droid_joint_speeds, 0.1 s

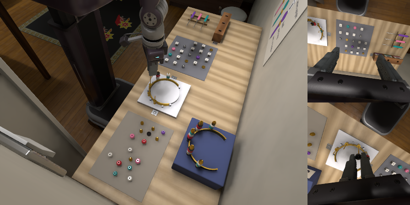R joints -10 12 76 85 0 7 -31, 317 -146 892, 0 0 -100, -65 76 0, 15. L joints -10 21 7 132 1 20 9, 345 137 1062, 0 0 -100, 0 100 0, 94. Torso joints 832. Base. Camera 518 -566 1398, -22 49 -84, 90 44 3

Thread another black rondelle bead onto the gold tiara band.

[-0.01, 0.14, 0.02, -0.11, 0.00, -0.05, 0.01, 0.91, 0.00, 0.00, 0.00, -0.01, 0.00, 0.01, 0.01, 0.00, 0.000, 0.000, 0.000, 0.00]
